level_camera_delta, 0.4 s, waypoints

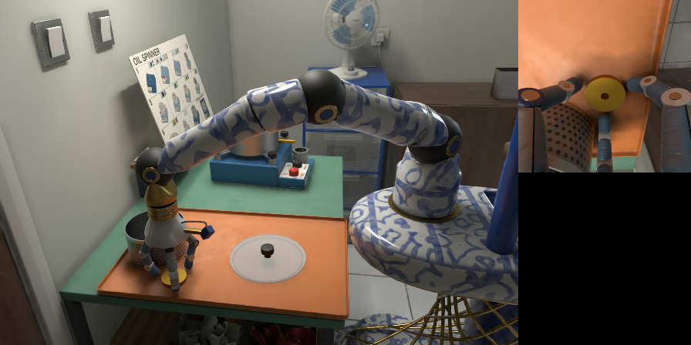R -207 571 687, 0 100 0, -68 0 -73, 63, tips 0 -39 147, 35 20 147, -34 20 147. Base. Camera 594, -2 44 90, 100 4 0

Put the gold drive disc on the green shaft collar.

R500508500500500500500t500500500i500500500m500500500 B500500500
